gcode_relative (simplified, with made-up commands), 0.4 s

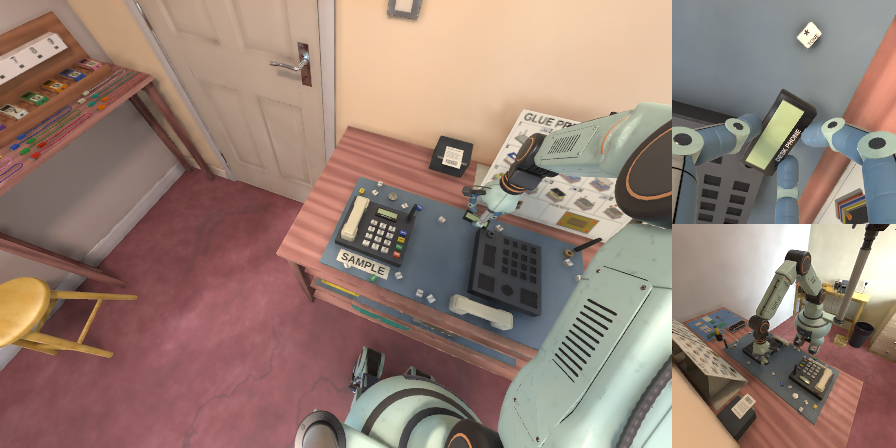R 532 -15 890, 0 2 -100, 98 -21 0, 32, tips 0 -28 147, 17 14 144, -17 14 144. Base. Camera 33 235 1508, 44 18 -88, 38 -92 0

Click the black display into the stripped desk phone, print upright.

G91 G1 X-54.2 Y-45.8 Z5.0 A0.5 B0.9 C-44.2 S17.1
